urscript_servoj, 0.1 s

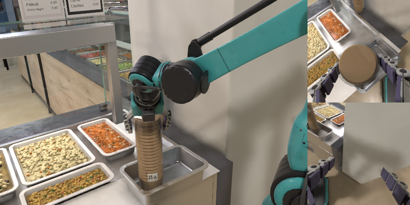R joints 7 -3 101 49 74 97, 522 -54 1287, 36 68 -64, 91 -41 8, 116. L joints 70 -4 122 30 70 122, 293 549 1127, 55 16 -82, 29 -96 1, 94. Torso joints 210. Camera -462 355 1523, 90 21 -38, 20 -98 -5
servoj([0.1278, -0.0555, 1.7549, 0.8503, 1.2956, 1.7008]) # right
rq_move(0) # right
servoj([1.2208, -0.0785, 2.1254, 0.5161, 1.2227, 2.1208]) # left
rq_move(49) # left
set_torso([0.210])

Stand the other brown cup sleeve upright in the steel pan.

servoj([1.2696, -0.1749, 1.9851, 0.5309, 1.2469, 2.0760]) # left
